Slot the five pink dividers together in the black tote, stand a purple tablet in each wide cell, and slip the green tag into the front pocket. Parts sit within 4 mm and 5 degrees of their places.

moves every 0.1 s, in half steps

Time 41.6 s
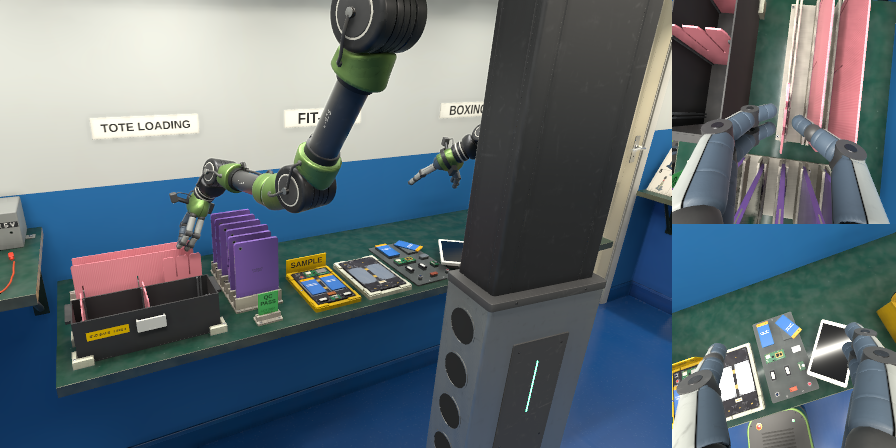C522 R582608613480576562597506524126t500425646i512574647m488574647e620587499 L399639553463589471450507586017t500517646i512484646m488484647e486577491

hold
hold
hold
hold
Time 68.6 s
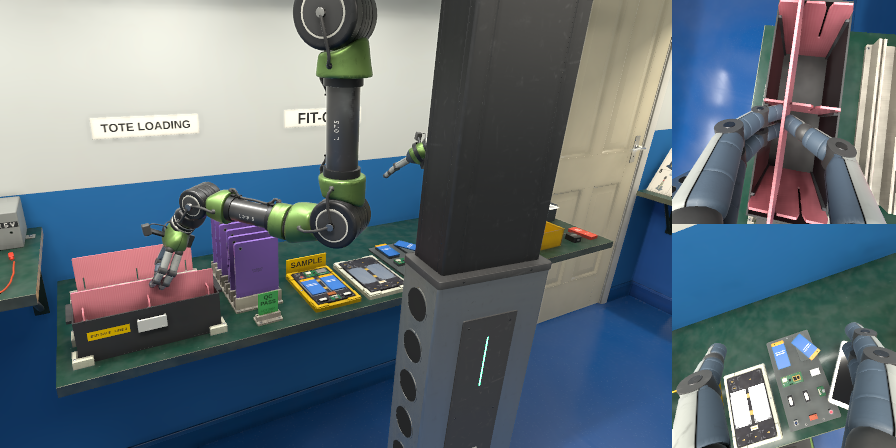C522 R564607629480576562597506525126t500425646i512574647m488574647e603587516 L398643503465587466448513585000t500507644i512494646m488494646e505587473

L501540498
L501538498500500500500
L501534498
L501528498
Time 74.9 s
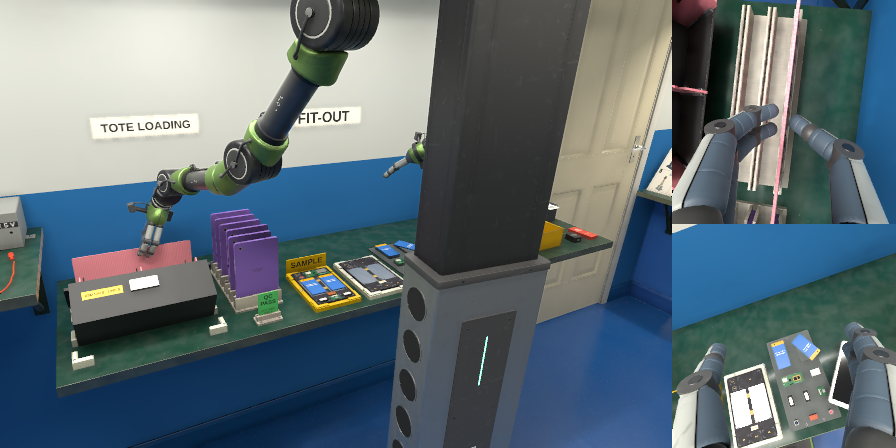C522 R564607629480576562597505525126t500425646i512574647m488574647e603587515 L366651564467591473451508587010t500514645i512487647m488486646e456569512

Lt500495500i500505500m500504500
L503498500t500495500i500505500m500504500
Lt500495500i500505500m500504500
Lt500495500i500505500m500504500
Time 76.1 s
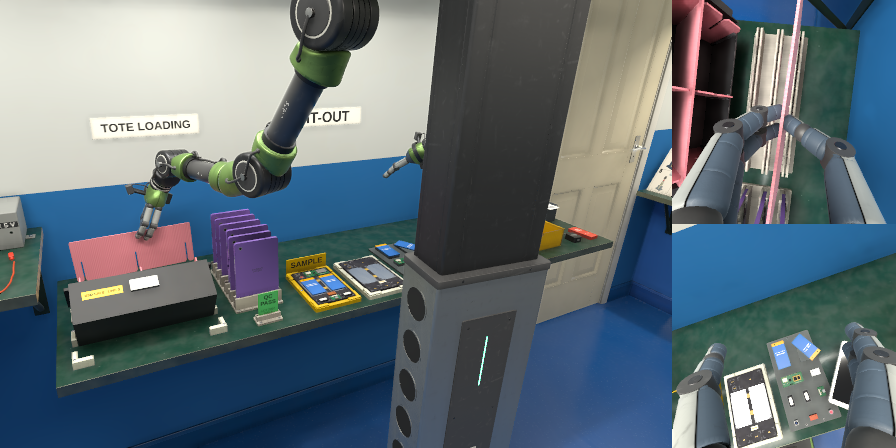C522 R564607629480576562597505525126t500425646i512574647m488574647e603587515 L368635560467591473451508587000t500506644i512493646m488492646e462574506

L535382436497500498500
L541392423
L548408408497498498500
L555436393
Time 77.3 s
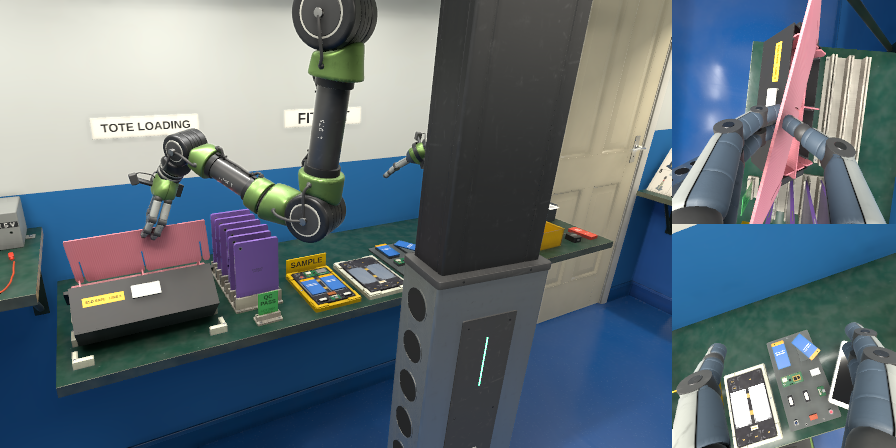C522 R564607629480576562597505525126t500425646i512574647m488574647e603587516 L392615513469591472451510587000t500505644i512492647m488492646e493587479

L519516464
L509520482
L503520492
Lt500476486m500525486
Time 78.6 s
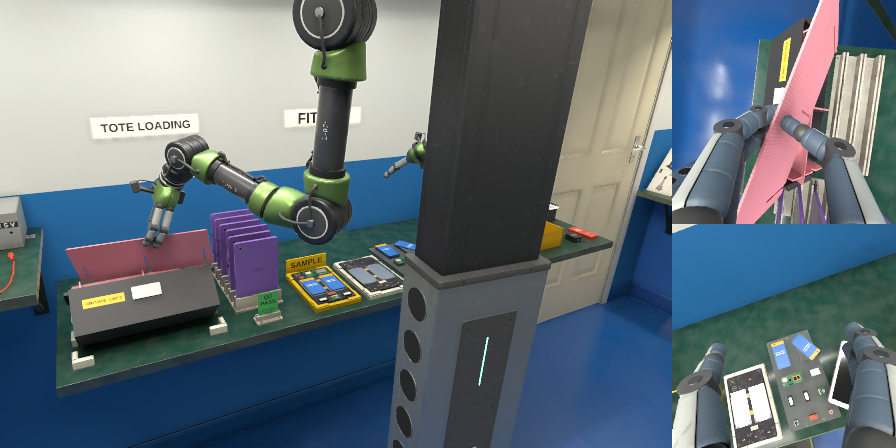C522 R564607629480576562597505525126t500425646i512574647m488574647e603587516 L394619510470591470450512586000t500504643i512491647m488491647e496587477

hold
L500504500494496498500
hold
hold
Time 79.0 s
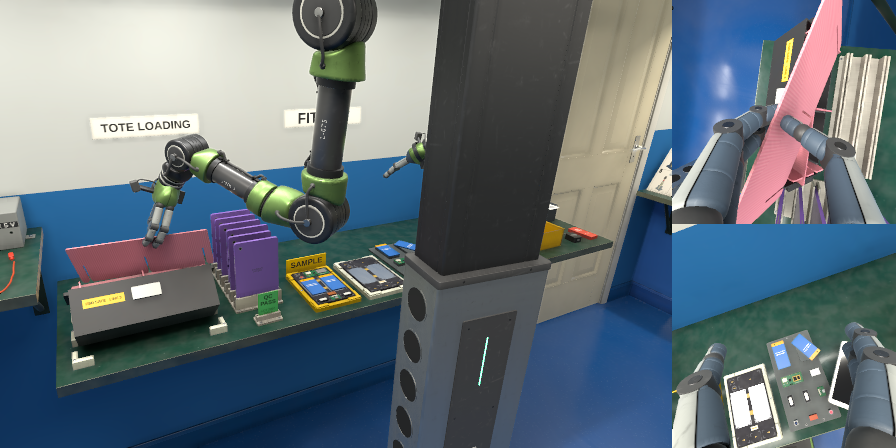C522 R564607629480576562597505525126t500425646i512574647m488574647e603587516 L394619510471590467449514585000t500504643i512491648m488490647e495587478

hold
L496504505
L494502511
L490500515t500479489i500529482m500527484
L491498518
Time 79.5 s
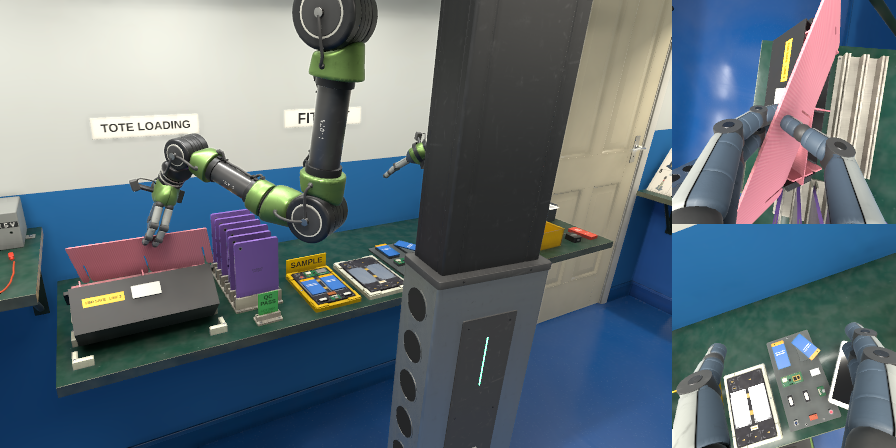C522 R564607629480576562597505525126t500425646i512574647m488574647e603587516 L393618512471590467449515585000t500505643i512491647m488490647e493587479

L489498520
L489496520
L489494520
L489494520
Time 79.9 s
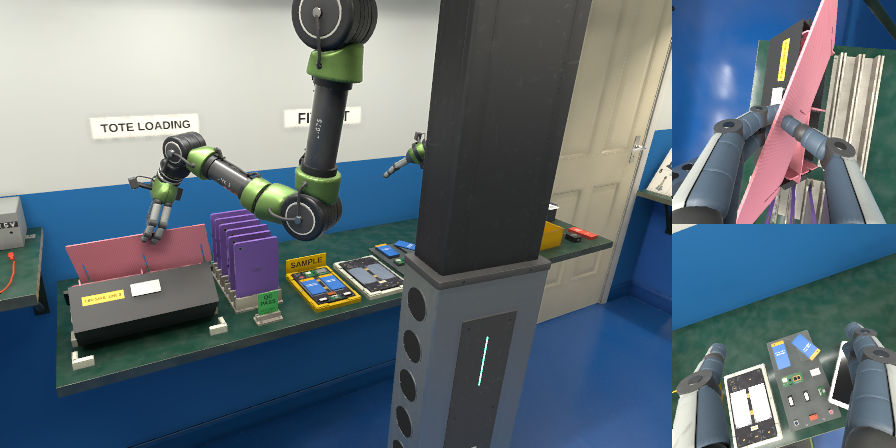C522 R564607629480576562597505525126t500425646i512574647m488574647e603587516 L391618515472590467449515585000t500505643i512492647m488491647e491587480

L489494520
L489494520
L491494518
L492494517
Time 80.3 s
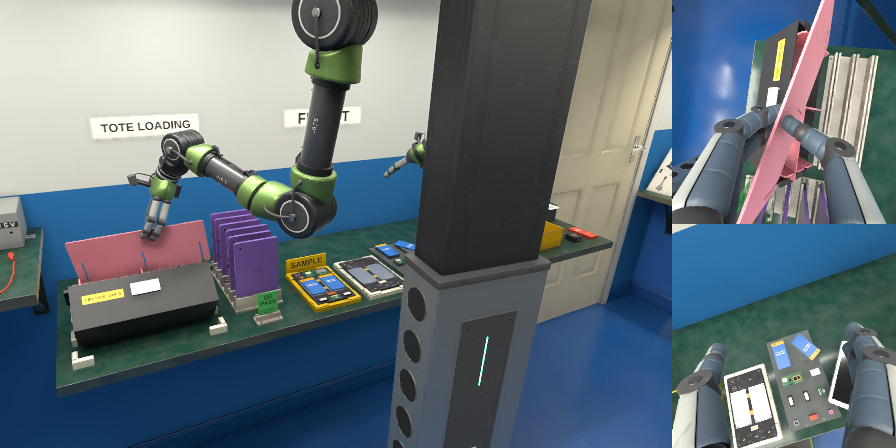C522 R564607629480576562597505525126t500425646i512574647m488574647e603587516 L389617518472590466449516585000t500505643i512493647m488491646e488586482

hold
hold
L500498500
hold
Lt500479489i500527483m500527483
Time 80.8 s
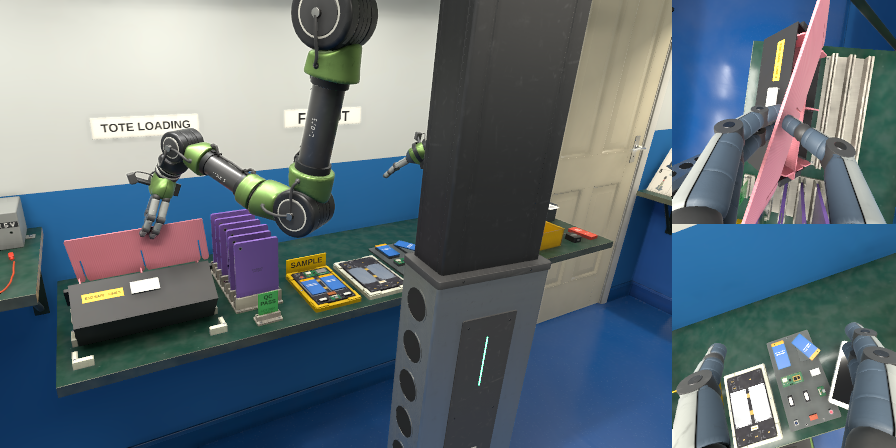C522 R564607629480576562597505525126t500425646i512574647m488574647e603587516 L389617520472590466449516585000t500505644i512493647m488491646e487586483

hold
hold
L499498504
L495496509
L493494515
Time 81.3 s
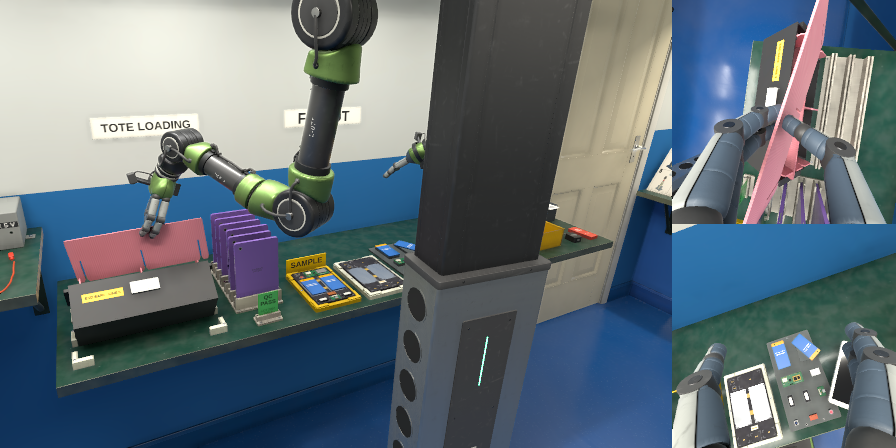C522 R564607629480576562597505525126t500425646i512574647m488574647e603587516 L389617520472590466449516585000t500505644i512493647m488491646e486586483

L492494517
L491494518
L489492520
L489490520
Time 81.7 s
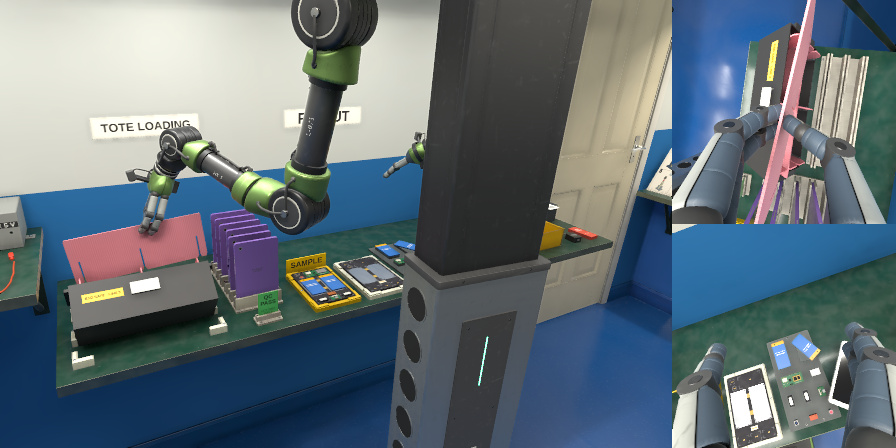C522 R564607629480576562597505525126t500425646i512574647m488574647e603587516 L387616523472590466449516584000t500506644i512493646m488492646e484586485

L491488521
L490478523
L487470526
L486462527
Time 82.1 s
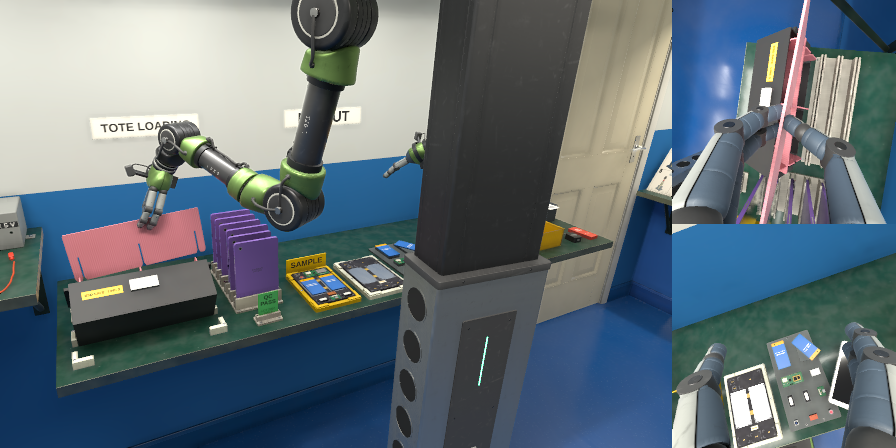C522 R564607629480576562597505525126t500425646i512574647m488574647e603587516 L385614527472590466449516584000t500506644i512493646m488492645e481585487

L485460529
L486462527
L490468523
L494478513
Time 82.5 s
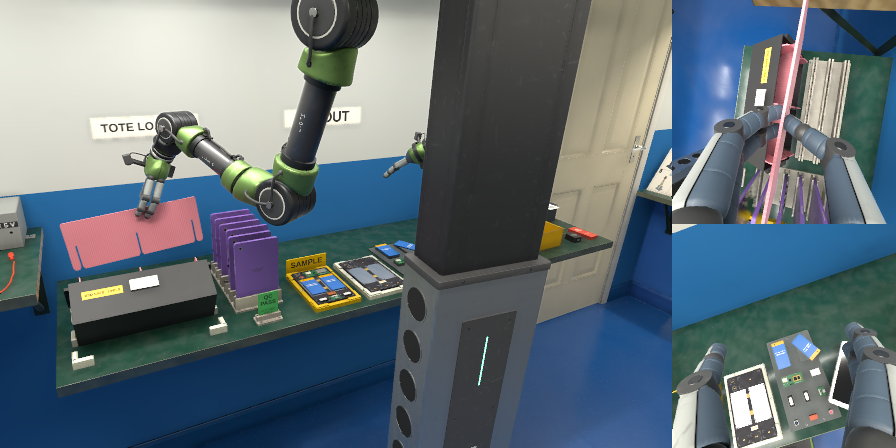C522 R564607629480576562597505525126t500425646i512574647m488574647e603587516 L382608531472590466449516584000t500506644i512493646m488492645e476583491

L498486506
hold
hold
hold
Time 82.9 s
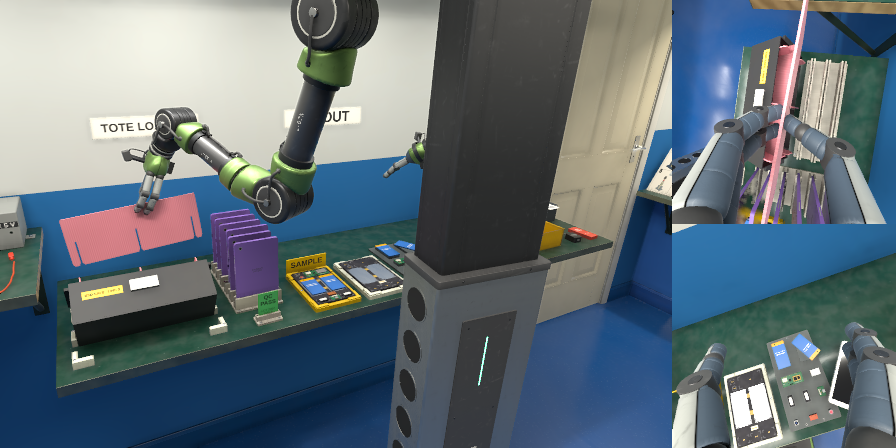C522 R564607629480576562597505525126t500425646i512574647m488574647e603587515 L382607532472590466449516584000t500506644i512493646m488492645e475583492

L497504510
L489510524499500502500
L475522547499498504500
L466530562501496506500
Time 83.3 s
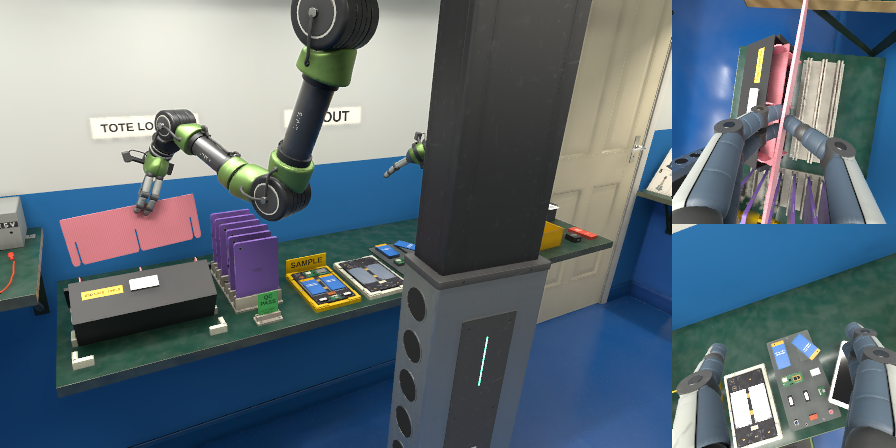C522 R564607629480576562597505525126t500425646i512574647m488574647e603587516 L380609537471589466448516584000t500506644i512493646m488492645e473582493

L459540574501496508500
L456550578501496508500
L461564569501498508500
L468578556502498507500
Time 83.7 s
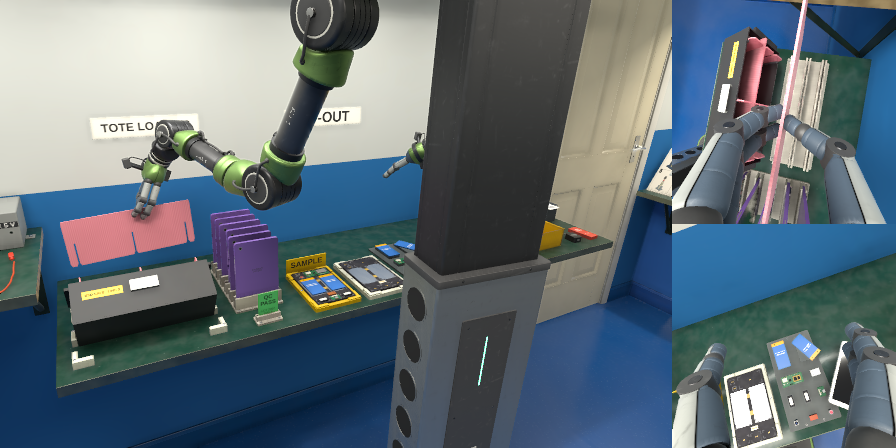C522 R564607629480576562597505525126t500425646i512574647m488574647e603587516 L373617548469588465446514583000t500506644i512493646m488492645e468578500

L481594536
L489602520
L497598508
L502590501
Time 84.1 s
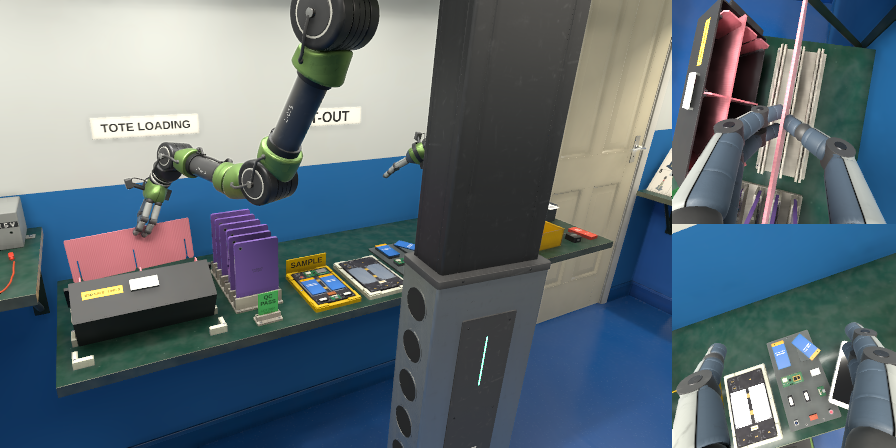C522 R564607629480576562597505525126t500425646i512574647m488574647e603587515 L370631552468588465445513583000t500506644i512493646m488492645e466577503

L503570500
L504552498
L503534500
L501522498
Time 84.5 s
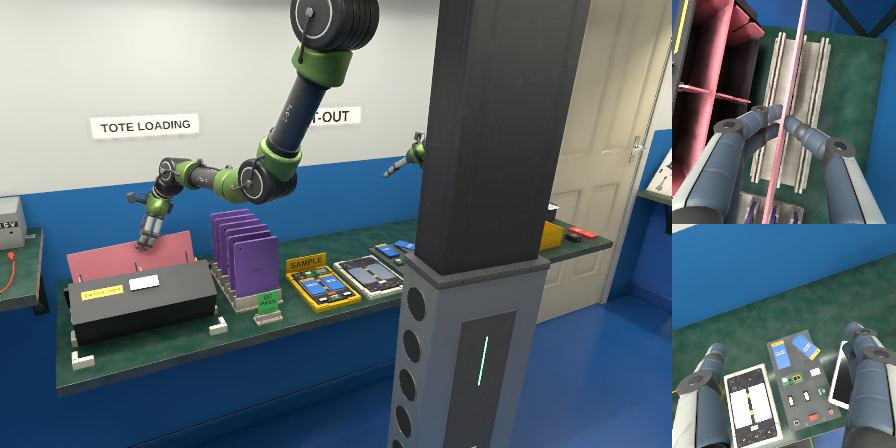C522 R564607629480576562597505525126t500425646i512574647m488574647e603587515 L371641552468588465445512583000t500506644i512493646m488492645e465576503

L501512498
hold
hold
hold
L503500500
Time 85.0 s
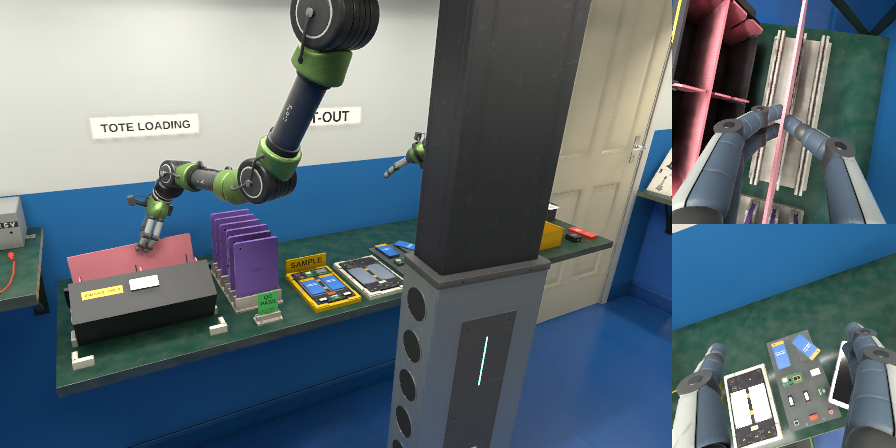C522 R564607629480576562597505525126t500425646i512574647m488574647e603587515 L370643552468588466445512583000t500506644i512493646m488492645e465576503

hold
L502504501
L500504500t500479489i500527483
L501506498
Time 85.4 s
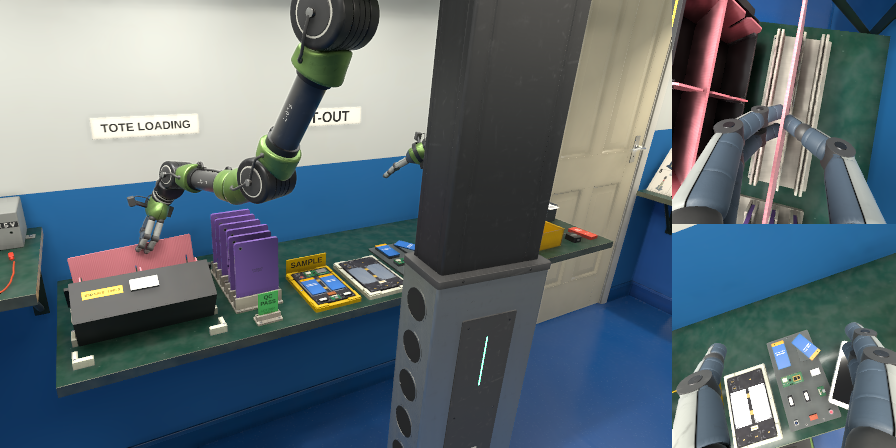C522 R564607629480576562597505525126t500425646i512574647m488574647e603587515 L370643552468588466445512583000t500506644i512493646m488492645e465576504

L501506498
L502506497
L501506498
L501506498
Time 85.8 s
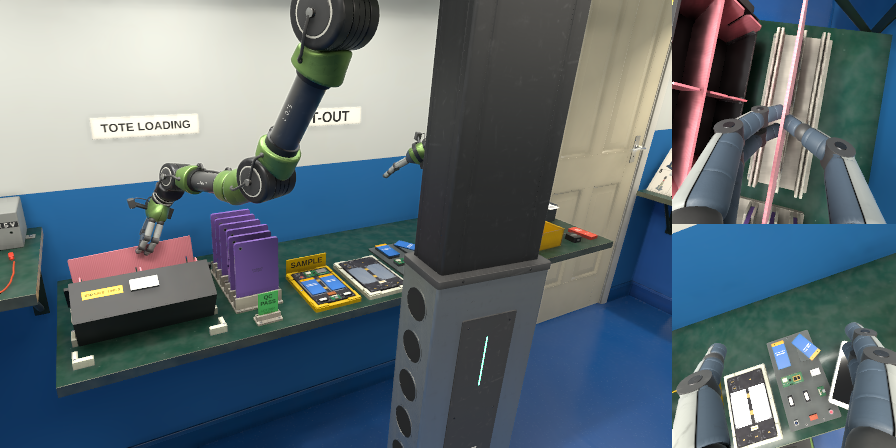C522 R564607629480576562597505525126t500425646i512574647m488574647e603587515 L370645552468588466445512583000t500506644i512493646m488492645e465576504

L501504498
hold
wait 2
L504502498499500502500
L504506498
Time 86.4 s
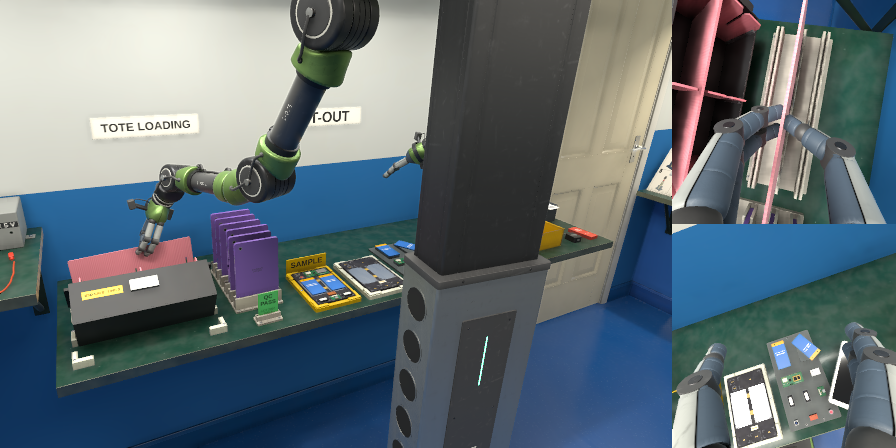C522 R564607629480576562597505525126t500425646i512574647m488574647e603587515 L370645552467588466445512583000t500506644i512493646m488492645e464576504

L504510498500502503500
L504512498
L506512499500500503500
L506512499500500503500
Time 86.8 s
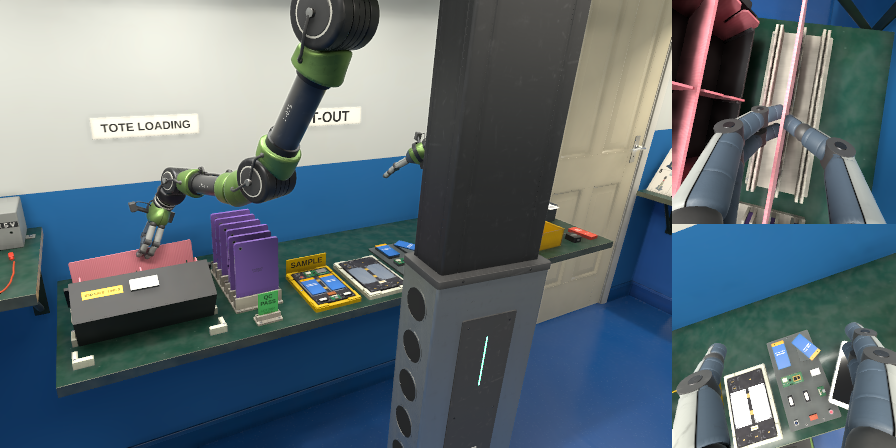C522 R564607629480576562597505525126t500425646i512574647m488574647e603587515 L371648552466588466446512583000t500506644i512493646m488492645e465576504

L506512499499500504500
L507514501499500504500
L507514501498500506500
L509514502
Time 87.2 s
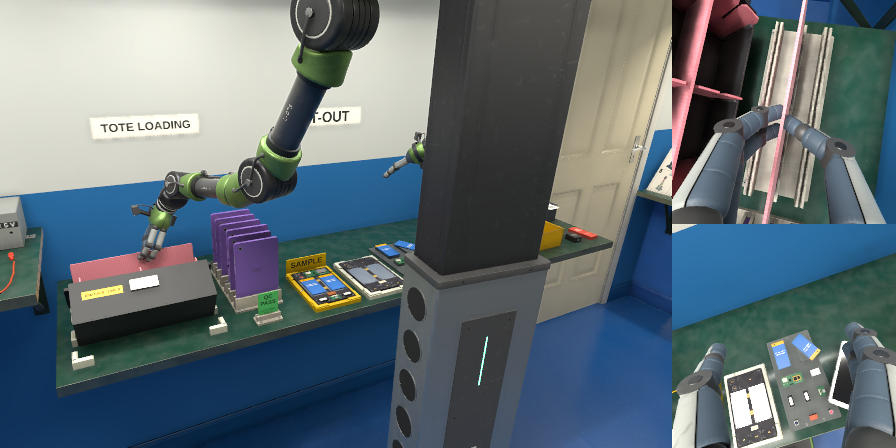C522 R564607629480576562597505525126t500425646i512574647m488574647e603587515 L371650553464587465445511583000t500506644i512493646m488492645e465576504

L507512501498500506500
L507510501
L506508499
hold
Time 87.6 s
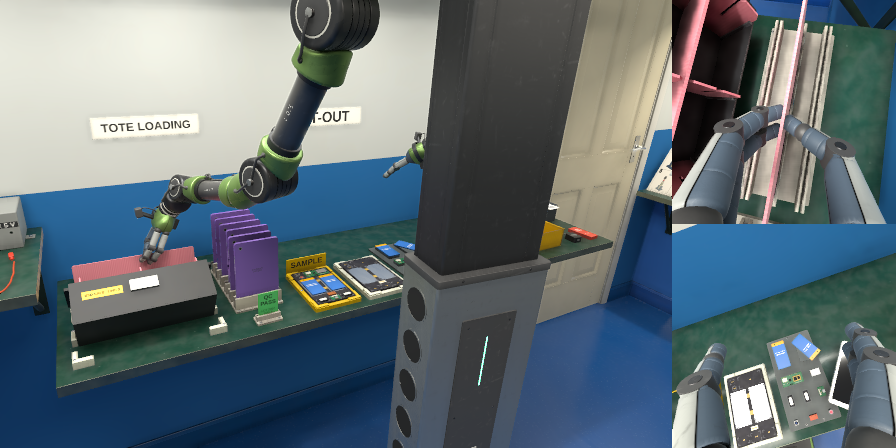C522 R564607629480576562597505525126t500425646i512574647m488574647e603587515 L372652553462586464445510583000t500506644i512493646m488492645e466576505

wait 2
L501502498
hold
Lt500484493i500521488m500520489
Lt500494498i500508497m500507497
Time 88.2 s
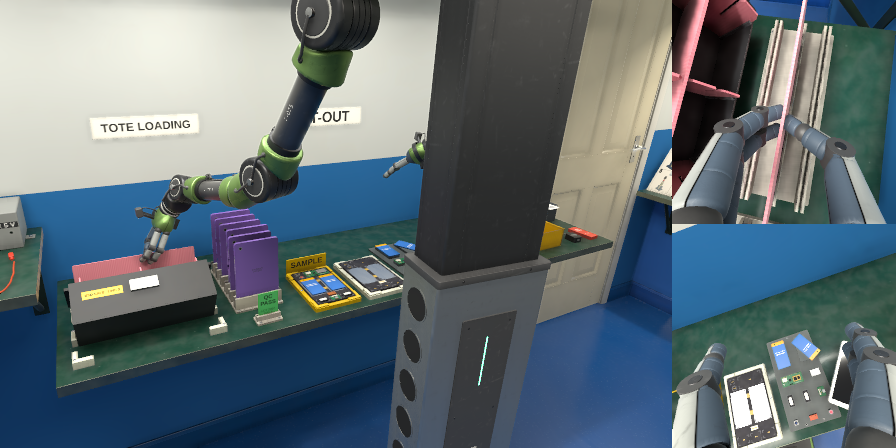C522 R564607629480576562597505525126t500425646i512574647m488574647e603587516 L372652553462585464445510583000t500507645i512493646m488492645e466576505

Lt500501500i500499500m500499500
Lt500502500i500498500m500498500
Lt500503500i500497500m500497500
Lt500504500i500496500m500496500
Lt500508500i500492500m500493500
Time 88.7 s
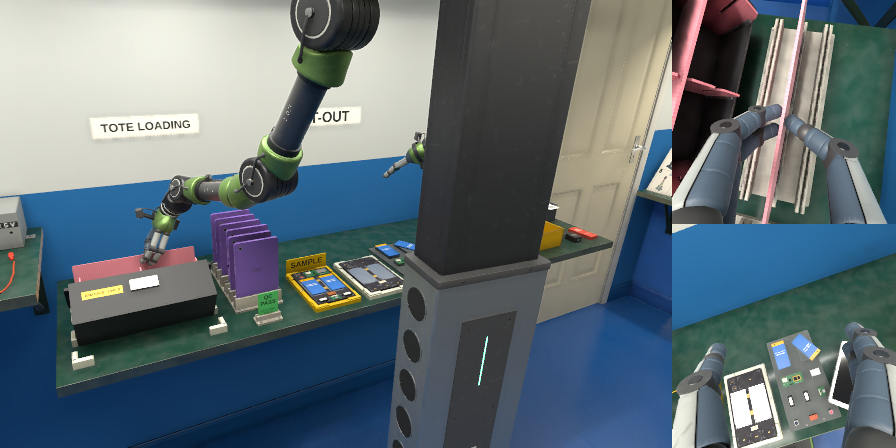C522 R564607629480576562597505525126t500425646i512574647m488574647e603587516 L372652553462585464445510583004t500510645i512490647m488489646e466576505

Li500494500m500495501
hold
hold
hold
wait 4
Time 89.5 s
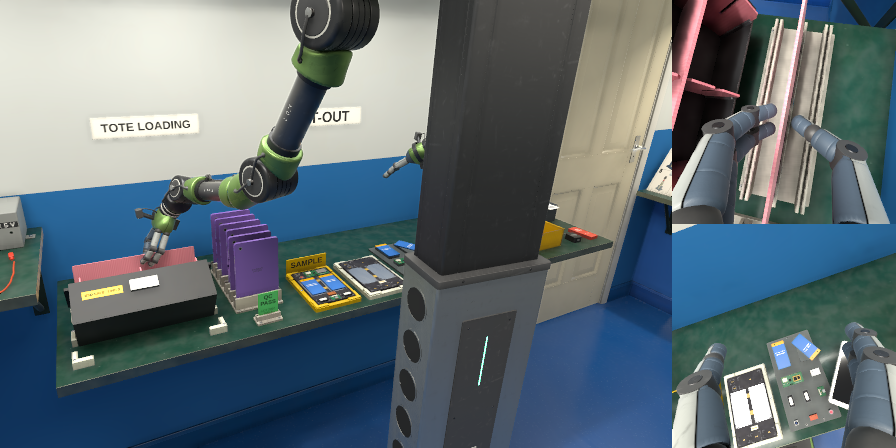C522 R564607629480576562597505525126t500425646i512574647m488574647e603587515 L372652553462585464445510583016t500517645i512484647m488484647e466576505

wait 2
L501480498
L502460497
L509438492498500499500
L521426481499502494500
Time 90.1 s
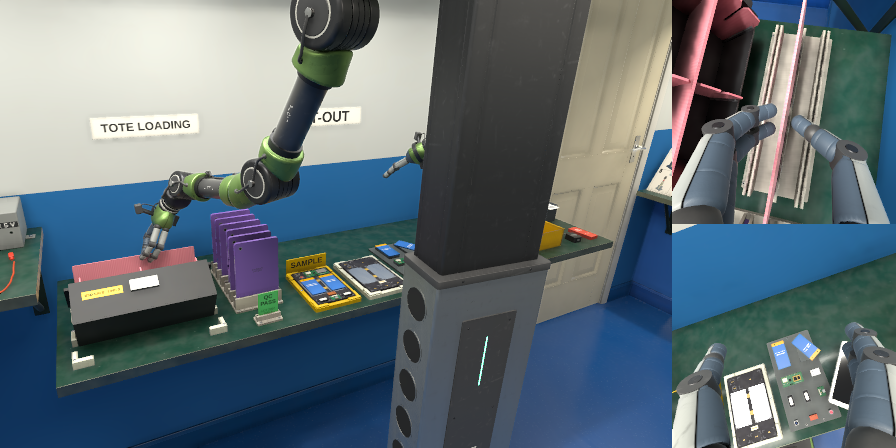C522 R564607629480576562597505525126t500425646i512574647m488574647e603587515 L372648553462585464445510583016t500517645i512484647m488484647e467577504

L544428458497502485500
L568436434497504475500
L586448418496504469500
L592458413498506468500
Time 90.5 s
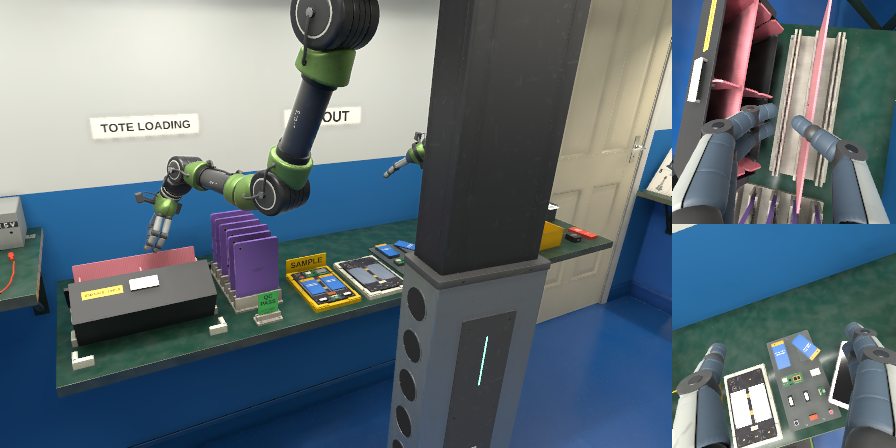C522 R564607629480576562597505525126t500425646i512574647m488574647e603587515 L380638545470588464448517584016t500517645i512484647m488484647e474581496

L583474418497504472500
L571488426497504475500
L559504435496502479500
L550512440497502482500
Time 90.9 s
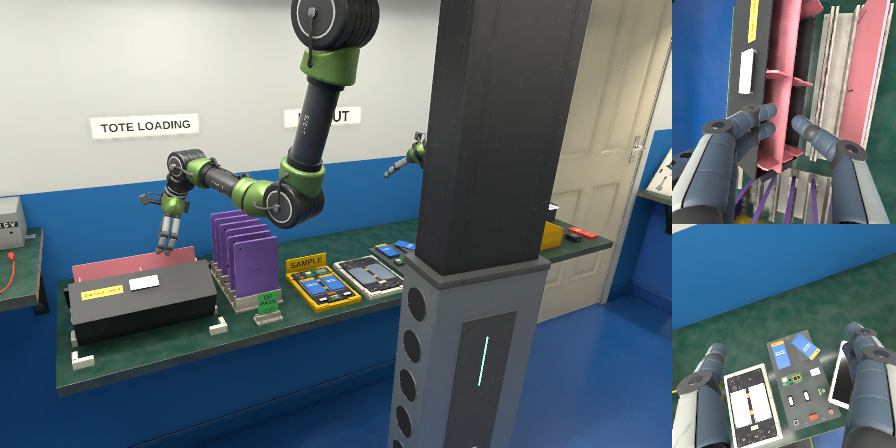C522 R564607629480576562597505525126t500425646i512574647m488574647e603587516 L392635533482591463453525585016t500517645i512484647m488484647e481585489

L541516448498502486500
L532514459
L521508473499500494500
L512504484
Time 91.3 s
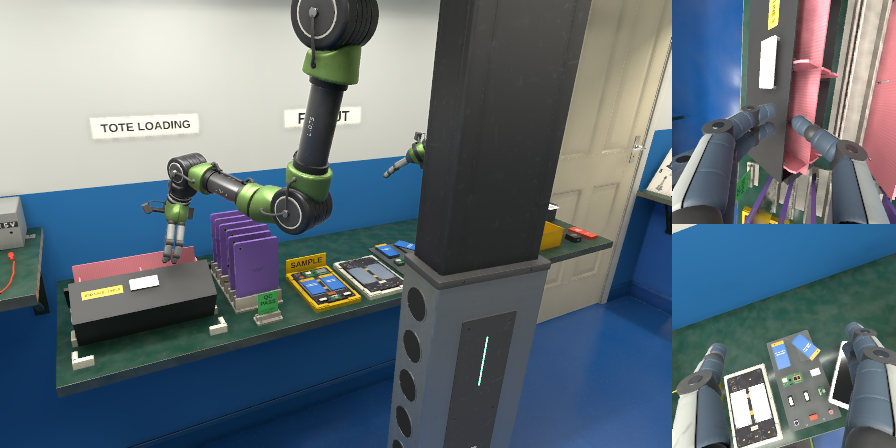C522 R564607629480576562597505525126t500425646i512574647m488574647e603587516 L398637526487592463455528585016t500517645i512484647m488484647e486586485

hold
hold
hold
L501508498
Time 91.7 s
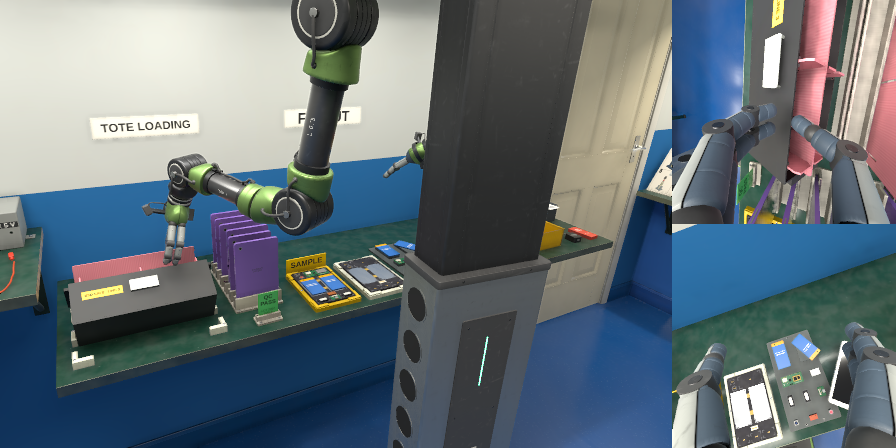C522 R564607629480576562597505525126t500425646i512574647m488574647e603587516 L399638525488592462455529585016t500517645i512484647m488484647e486586485

L501514498
L501522498
L502524497500500497500
L505522494501500498500
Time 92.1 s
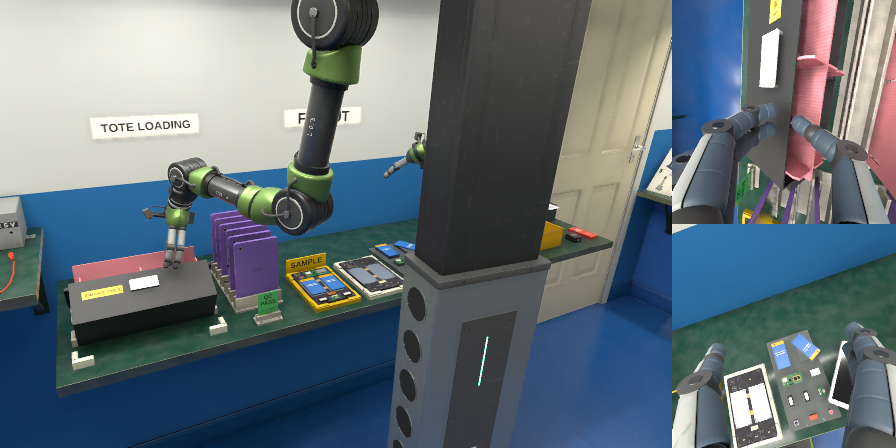C522 R564607629480576562597505525126t500425646i512574647m488574647e603587516 L399640525488592462455529585016t500517645i512484647m488484647e486586485

L506518492
L508510486503500502500
L511504483505500504500
L512498479508500503500
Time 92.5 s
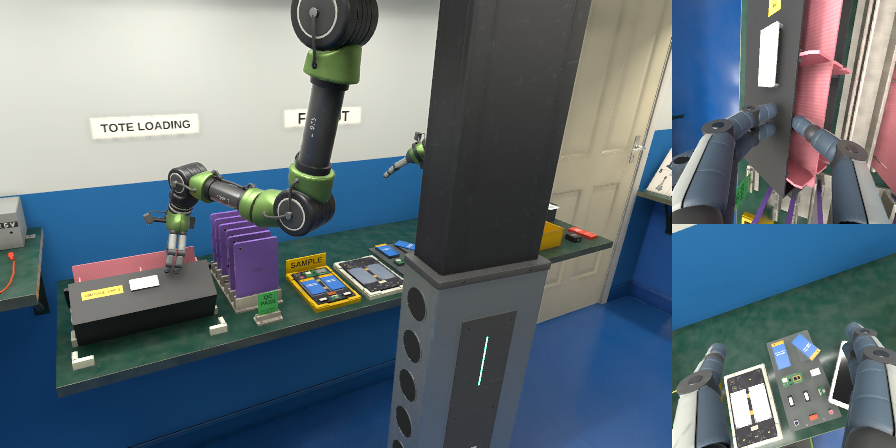C522 R564607629480576562597505525126t500425646i512574647m488574647e603587516 L399643524488592463455528585016t500517645i512484647m488484647e487586483

L513496477509500505500
L513494477511500506500
L516496474512500507500
L516496470517500508500
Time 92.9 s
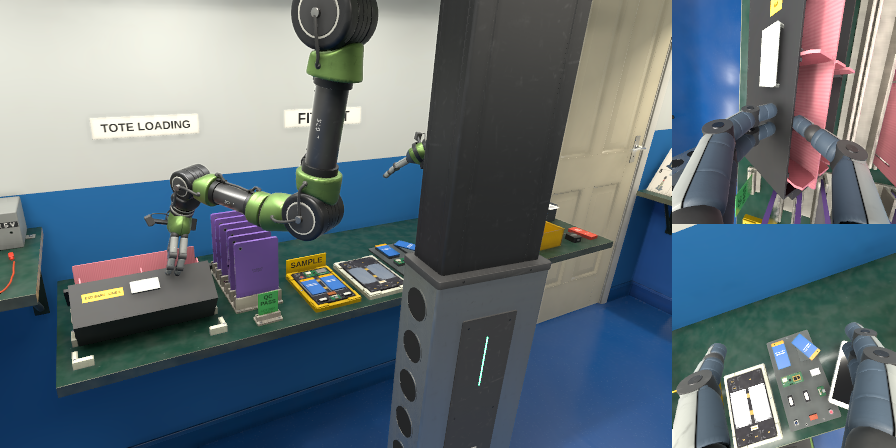C522 R564607629480576562597505525126t500425646i512574647m488574647e603587516 L401643521486594468455523586016t500517645i512484647m488484647e492587480

L520498465518500509500
L521498461520500511500
L521498461520500511500
L521500461520500511500
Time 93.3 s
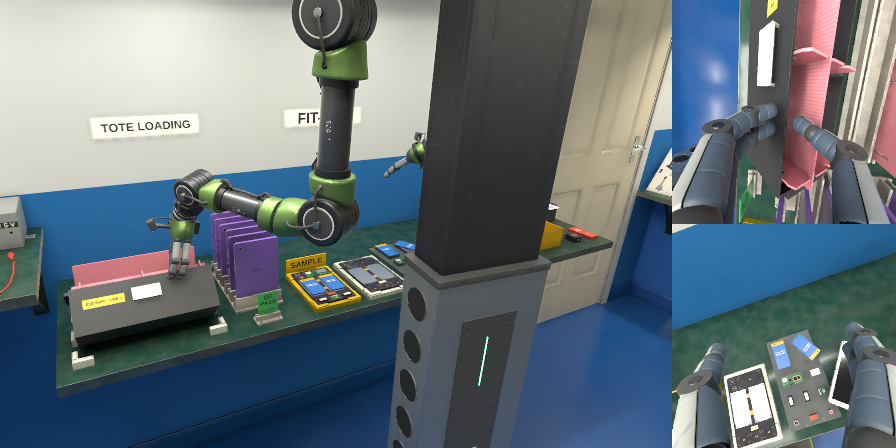C522 R564607629480576562597505525126t500425646i512574647m488574647e603587516 L403642516482596477454513588016t500517645i512484647m488483647e501587475

L521502461520500511500
L520504462520500511500
L520506462521500512500
L521508463521500512500
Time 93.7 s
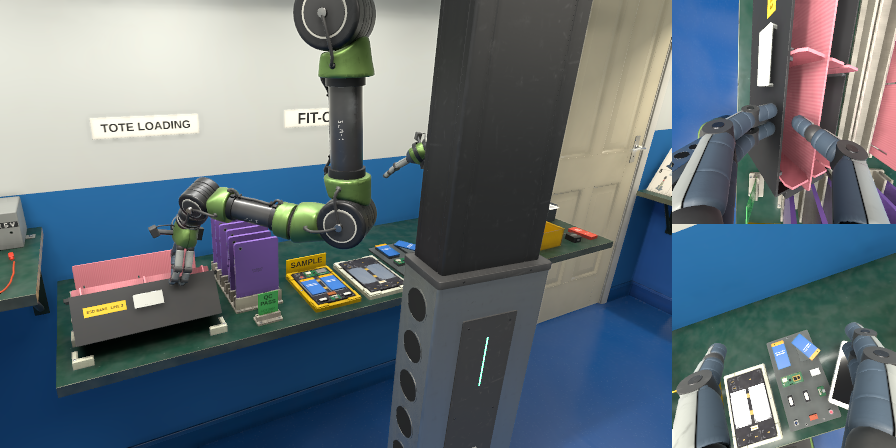C522 R564607629480576562597505525126t500425646i512574647m488574647e603587516 L406643510476596487454500589017t500517645i512484647m488483647e510587472

L521508463520500511500
L520510465517500511500m500501499
L518510468515500510500
L514508473514500508500
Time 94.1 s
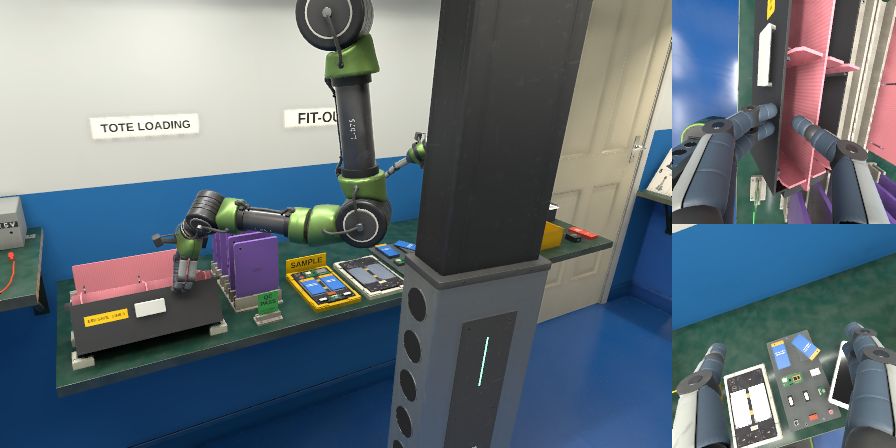C522 R564607629480576562597505525126t500425646i512574647m488574647e603587516 L410645505470596498454487588017t500517645i512484647m488482647e518586472

L510506477512500507500
L509506482511498506500m500502499
L509508482509498505500m500503499
L508508483509500505500
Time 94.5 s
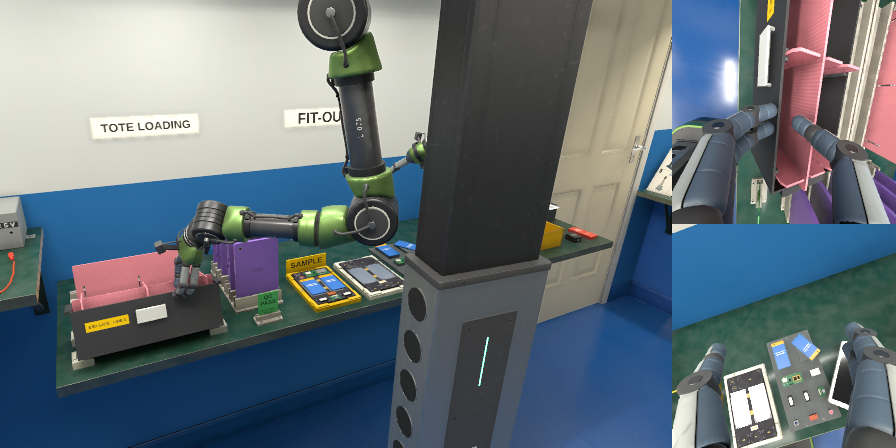C522 R564607629480576562597505525126t500425646i512574647m488574647e603587516 L411646502467594504454480587017t500517645i512484647m488482646e522585473

L509508482509500505500
L510508485511500506500
L511508483509500505500
L508508483509500505500m500500501
